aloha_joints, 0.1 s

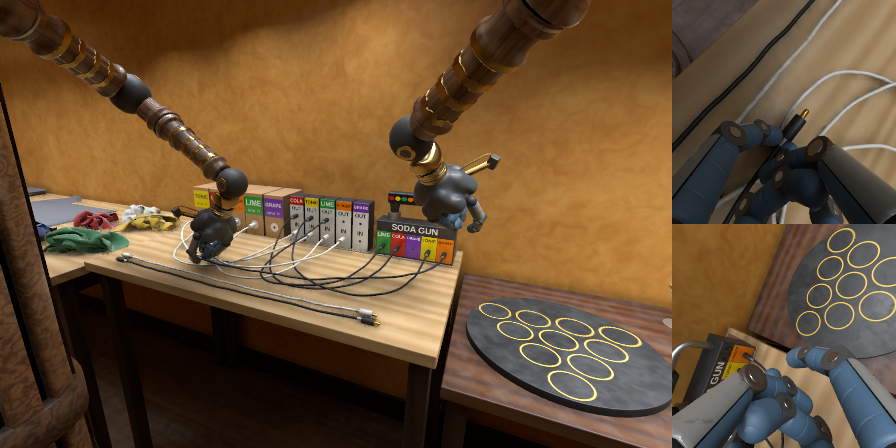R joints 85 90 -132 123 9 -57 -72, 585 -572 204, 61 -35 -71, -61 35 -71, 0, tips 0 25 142, 17 0 179, 0 -24 99, -18 0 179. L joints 21 70 -129 100 60 -90 3, 491 162 32, 2 52 -85, 3 85 52, 0, tips 0 -21 147, 16 0 177, 0 25 105, -6 0 172. Torso joints 525. Base. Camera -224 -607 429, 87 39 -29, 41 -91 1
[0.373, 1.226, -2.248, 1.754, 1.053, -1.572, 0.051, 0.00, 0.000, -0.021, 0.147, 0.016, 0.000, 0.177, 0.000, 0.025, 0.105, -0.006, 0.000, 0.172, 1.479, 1.569, -2.305, 2.140, 0.160, -1.001, -1.259, 0.00, 0.000, 0.025, 0.142, 0.017, 0.000, 0.179, 0.000, -0.024, 0.099, -0.018, 0.000, 0.179, 0.525, 0.000, 0.000, 0.000]

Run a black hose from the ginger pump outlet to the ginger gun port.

[0.346, 1.217, -2.238, 1.751, 1.089, -1.613, 0.107, 0.00, 0.000, -0.027, 0.139, -0.002, 0.000, 0.167, 0.000, 0.026, 0.113, 0.010, -0.001, 0.160, 1.479, 1.570, -2.304, 2.140, 0.161, -1.000, -1.259, 0.00, 0.000, 0.033, 0.130, 0.017, 0.000, 0.178, 0.000, -0.024, 0.109, -0.017, 0.000, 0.178, 0.524, 0.000, 0.000, 0.000]
